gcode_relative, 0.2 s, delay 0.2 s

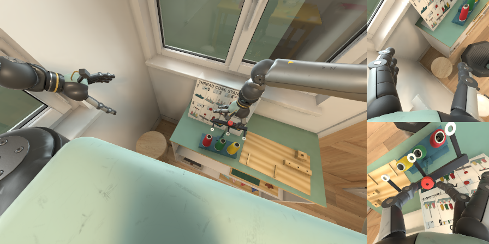R 521 -113 273, -1 0 -100, 47 88 0, 40, tips 0 -31 145, 23 102 129, 0 26 147, -23 101 131. L 354 422 463, 55 -36 -75, -80 -49 -36, 126, tips 0 76 145, 23 -74 147, 0 -74 147, -23 -74 147. Base. Camera 118 23 838, 48 16 -86, 32 -95 0

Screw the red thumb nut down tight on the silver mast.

T1 G91 G1 X0.2 Y-0.2 Z0.4 A-0.1 B0.1 C20.9 S35.7
